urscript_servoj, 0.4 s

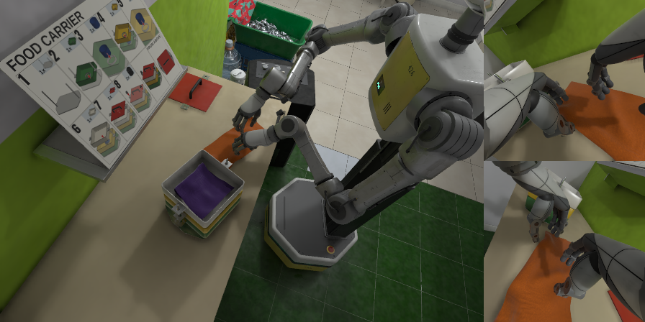R joints 27 45 -63 116 23 -47 36, 525 -91 882, 3 11 -99, 73 68 9, 49, tips 13 18 134, 25 83 135, 7 83 135, -11 84 131. L joints 11 10 -54 105 -27 -81 77, 527 18 883, 19 -12 -97, -95 -29 -15, 49, tips 13 -19 134, 25 -83 136, 6 -83 135, -11 -83 131. Torso joints 861. Base. Camera 612 706 1817, -7 -55 -83, -99 -8 14
servoj([0.4732, 0.7814, -1.1026, 2.0184, 0.3983, -0.8154, 0.6227]) # right
rq_move(136) # right
set_thumb([0.013, 0.018, 0.134]) # right
set_index([0.025, 0.083, 0.135]) # right
set_middle([0.007, 0.083, 0.135]) # right
set_ring([-0.011, 0.084, 0.131]) # right
servoj([0.1980, 0.1681, -0.9341, 1.8244, -0.4730, -1.4201, 1.3514]) # left
rq_move(135) # left
set_thumb([0.013, -0.019, 0.134]) # left
set_index([0.025, -0.083, 0.136]) # left
set_middle([0.006, -0.083, 0.135]) # left
set_ring([-0.011, -0.083, 0.131]) # left
set_torso([0.861])
set_base([0.000, 0.000, 0.0000])

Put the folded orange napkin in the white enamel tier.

servoj([0.7718, 0.8257, -1.3084, 1.8604, 0.9470, -0.6030, 0.2339]) # right
rq_move(135) # right
set_thumb([0.013, 0.018, 0.133]) # right
servoj([0.2321, 0.0666, -0.9711, 1.7292, -0.5097, -1.6072, 1.5582]) # left
set_thumb([0.013, -0.018, 0.134]) # left
set_ring([-0.011, -0.084, 0.131]) # left
